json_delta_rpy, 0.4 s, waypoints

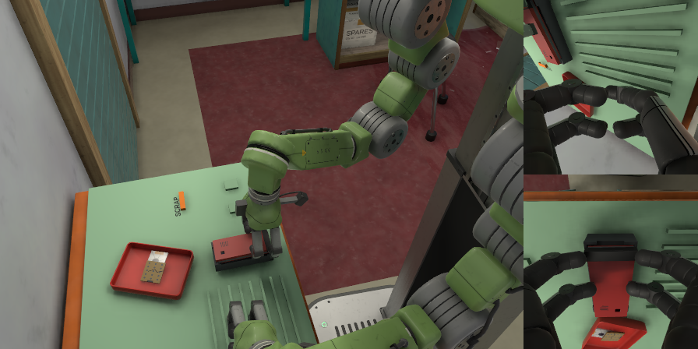R 359 -72 876, 9 1 -100, -7 100 1, 47, tips 18 -31 131, 18 32 131, -18 24 129, -18 -24 129. L 430 141 911, 20 -61 -77, 16 79 -59, 0, tips 0 0 147, 18 -11 108, -18 -11 109, -18 11 109. Base. Camera 434 463 1664, -11 -67 -73, -98 18 -2

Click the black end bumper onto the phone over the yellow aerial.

{"right": {"position": {"x": 0.4, "y": 0.4, "z": -3.4}, "rotation": {"roll": 0.0, "pitch": 0.0, "yaw": 0.1}, "thumb": {"thumb_x": 0.0, "thumb_y": -0.7, "thumb_z": 1.6}, "index": {"index_x": 0.0, "index_y": 0.8, "index_z": 1.7}, "middle": {"middle_x": 0.0, "middle_y": 1.1, "middle_z": 0.4}, "ring": {"ring_x": 0.0, "ring_y": -1.1, "ring_z": 0.4}}, "left": {"position": {"x": -0.1, "y": 0.1, "z": -0.1}, "thumb": {"thumb_x": 0.6, "thumb_y": 0.4, "thumb_z": -0.5}, "index": {"index_x": 0.0, "index_y": 0.1, "index_z": -0.1}, "middle": {"middle_x": 0.0, "middle_y": -0.1, "middle_z": -0.1}, "ring": {"ring_x": 0.0, "ring_y": 0.1, "ring_z": -0.1}}, "base": {"forward": 0.1, "left": -0.2, "turn_left": 0.0}}
